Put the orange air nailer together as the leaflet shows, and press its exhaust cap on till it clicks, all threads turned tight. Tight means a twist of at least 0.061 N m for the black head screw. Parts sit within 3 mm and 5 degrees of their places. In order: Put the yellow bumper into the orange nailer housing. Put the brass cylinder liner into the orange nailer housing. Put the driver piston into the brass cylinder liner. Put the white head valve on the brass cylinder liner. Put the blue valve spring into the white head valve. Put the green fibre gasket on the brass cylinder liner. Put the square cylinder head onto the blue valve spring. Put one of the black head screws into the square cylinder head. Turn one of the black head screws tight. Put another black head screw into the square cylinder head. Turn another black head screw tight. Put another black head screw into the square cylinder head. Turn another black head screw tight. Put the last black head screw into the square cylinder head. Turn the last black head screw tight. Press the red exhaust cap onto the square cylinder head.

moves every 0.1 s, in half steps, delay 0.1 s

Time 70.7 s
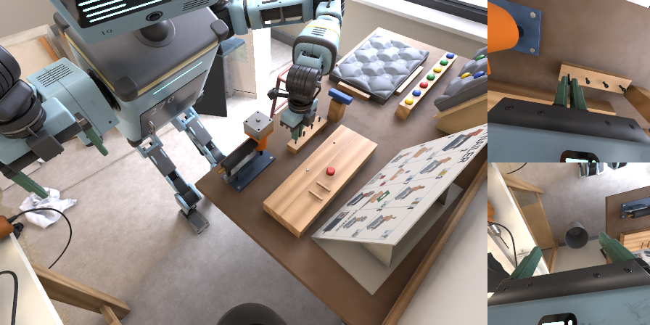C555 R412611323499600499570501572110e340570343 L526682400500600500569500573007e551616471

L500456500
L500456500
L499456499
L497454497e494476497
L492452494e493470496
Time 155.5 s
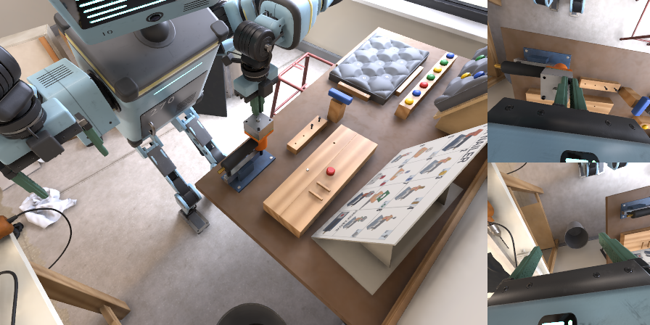C555 R412611323499600499570501572110e340570343 L497653399500600500580500560007e544600459

L500500503500608500500e503510497
L500500503500608500500
L500500503500608500500e504516496
L500500503500608500500
L500500503500608500500
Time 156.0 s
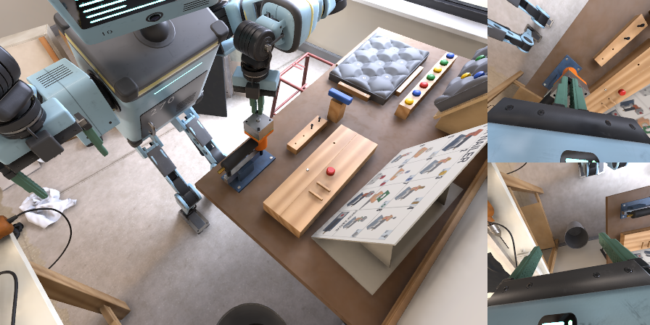C555 R412611323499600499570501572110e340570343 L497653399500600500593500464007e546605458

L500500503500608500500e504522493
L500500503500608500500
L500500503500608500500
L500498503500610500500e503518494
L500498503500608500500
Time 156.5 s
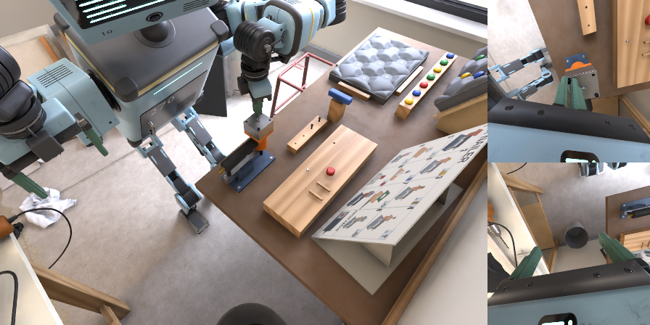C555 R412611323499600499570501572110e340570343 L497653399500600500520500402007e547611456

L500498503499608501500
L499498501499608501500e502520493
L499498501500608500500
L499498501500608500500e502510493
L499498501499608501500e499496501
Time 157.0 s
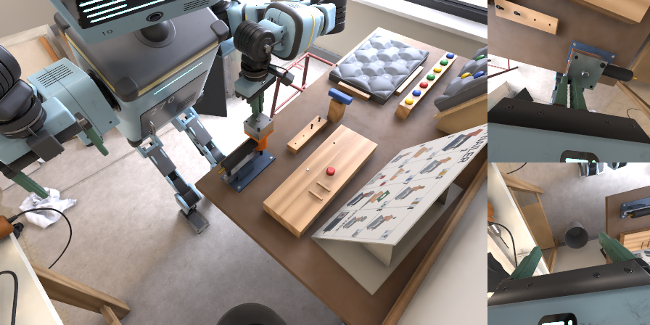C555 R412611323499600499570501572110e340570343 L497653399500600500428500431007e547617454

L499498501499608501500e500496503
L499498501499608501500
L499498501499608501500
L499498501499582501500e500510497
L499498501500538500500
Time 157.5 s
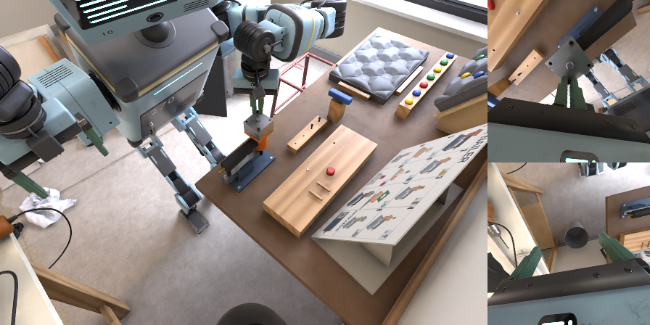C555 R412611323499600499570501572110e340570343 L497653399500600500402500522007e548619453

hold
hold
L499498501500500500510
L499498501500500500507
hold
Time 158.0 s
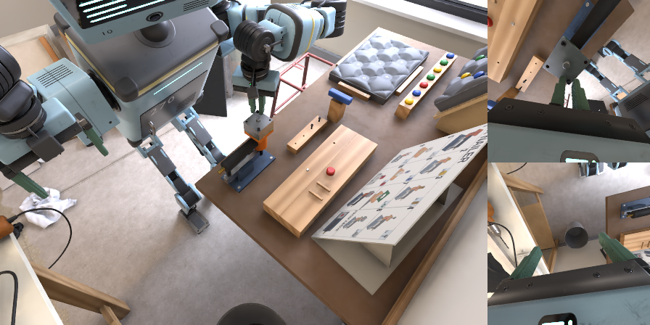C555 R412611323499600499570501572110e340570343 L497653399500600500405500531017e548619453

Re499500501 L500500500500472500500e500476508
L500500500500428500500e500462517
L500500500500400500500
L500500500501394501500e497476508
L501500499501394501500
